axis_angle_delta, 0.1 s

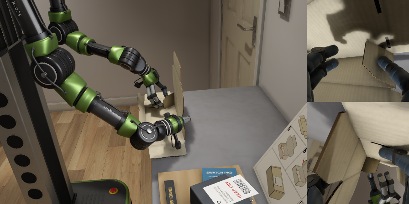R 516 -103 819, 27 83 -48, -91 6 -41, 64, tips 0 -21 147, 12 39 145, -12 82 144. L 463 62 830, 39 -35 -85, 47 87 -14, 61, tips 0 40 146, 12 -38 146, -12 -38 146. Base. Camera 454 -1041 1423, -3 88 -47, 100 -2 -9

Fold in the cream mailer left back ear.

right position: 0.0 0.2 -0.4; rotation: -0.12 -0.97 -0.22 1.3; gripper: 6.3; thumb: 0.0 0.1 -0.1; index: 0.0 -0.9 0.4; middle: 0.0 0.8 -0.6
left position: 1.9 -2.4 0.0; rotation: 0.24 0.65 0.72 4.7; gripper: 5.9; thumb: 0.0 -0.3 -0.1; index: 0.0 0.0 0.0; middle: 0.0 0.0 0.0
base: 0.0 0.0 0.0
